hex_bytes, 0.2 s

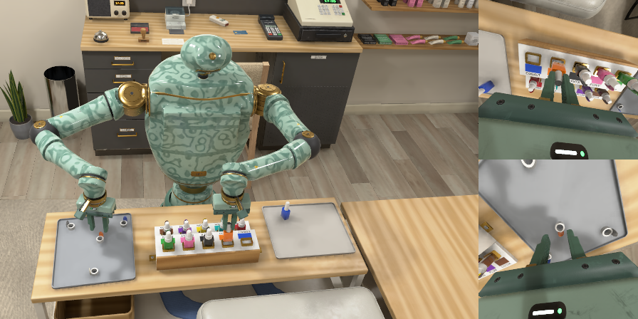R -347 1194 1083, 0 100 -1, -100 0 10, 34. L 72 1117 1055, 0 100 0, -99 0 -14, 14. Base. Camera 1268, 6 62 78, 100 -9 0

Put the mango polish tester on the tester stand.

8058238B5800800800B108088038217FA8037A4FFF800800800
